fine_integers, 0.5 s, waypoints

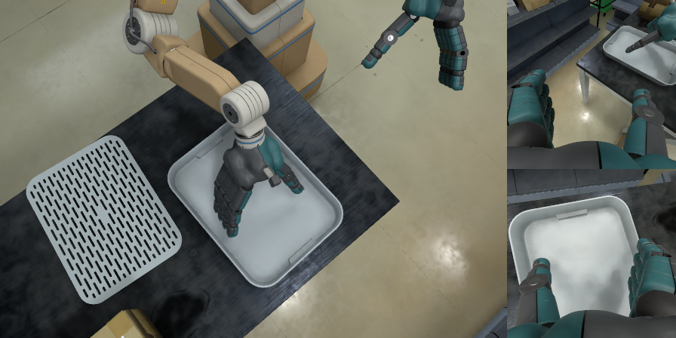R 623 -498 825, 48 -22 -85, -25 -96 10, 156, tips 0 -96 181, 43 93 184, 14 93 184, -14 93 184, -43 93 184. L 621 -57 948, 46 -63 -62, -78 -62 5, 156, tips 0 97 180, 43 -93 183, 14 -93 183, -14 -93 183, -43 -93 183. Camera 785 -659 1778, -23 20 -95, 63 78 1
62315,-49807,82479,28542,-3184,7728,15640,0,-9588,18060,4273,9291,18365,1424,9291,18365,-1425,9291,18365,-4273,9291,18365,62133,-5727,94822,22685,-10623,10552,15640,0,9662,18023,4273,-9339,18343,1425,-9339,18343,-1424,-9339,18343,-4273,-9339,18343

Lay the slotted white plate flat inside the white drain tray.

62399,-49844,81747,28550,-3188,7706,15640,0,-9548,17969,4273,9191,18365,1424,9191,18365,-1424,9191,18365,-4273,9191,18365,62177,-5757,94650,22682,-10612,10540,15640,0,9662,18022,4273,-9339,18342,1424,-9339,18342,-1424,-9339,18342,-4273,-9339,18343
